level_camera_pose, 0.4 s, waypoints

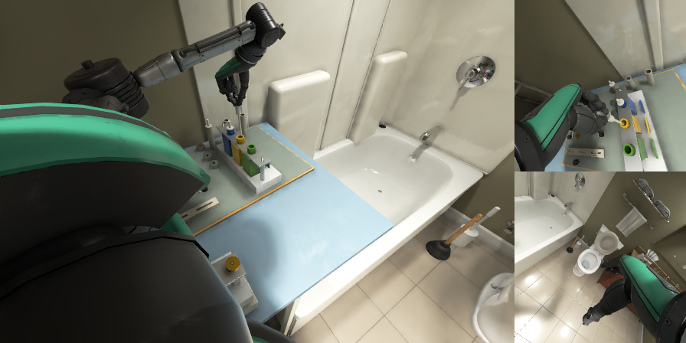R 584 46 -138, 0 100 0, 76 0 65, 96, tips 15 -12 123, 21 106 124, 4 106 125, -13 107 122, -28 104 102. L -67 272 607, 0 100 0, 82 0 -57, 0, tips 15 -39 124, 24 -52 125, 6 -52 125, -10 -41 60, -22 -40 55. Base. Head 50 42. Camera 558, -2 69 73, 100 2 0
R646511215500600500576500565096t500500500i500500500m500500500r500500500l500500500 L483568402500600500582500443000t500500500i500500500m500500500r500500500l500500500 B500500500 E500500

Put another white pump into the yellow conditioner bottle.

R646511216 L482582402500600500582500443000t500496499i499502499m501502500 E500499
